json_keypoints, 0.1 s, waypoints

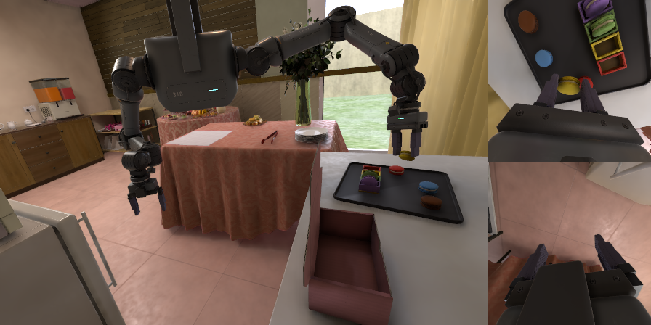R 196 -253 728, 0 0 -100, 0 -100 0, 94. L 389 643 898, 24 -6 -97, -93 -30 -21, 43. Base. Camera 994 71 1184, -93 8 -37, 13 99 -11
{"right": {"points": [196.4, -253.3, 848.3, 196.4, -196.2, 728.3, 196.4, -310.2, 728.2]}, "left": {"points": [361.1, 650.2, 1014.1, 360.0, 633.8, 891.1, 418.7, 652.9, 904.2]}, "base": [0.0, 0.0, 0.000]}

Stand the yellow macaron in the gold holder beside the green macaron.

{"right": {"points": [196.6, -253.0, 847.9, 196.6, -196.0, 727.9, 196.6, -310.0, 727.9]}, "left": {"points": [354.9, 648.8, 1012.4, 358.6, 623.2, 891.2, 415.4, 645.2, 904.3]}, "base": [0.1, 0.0, 0.000]}
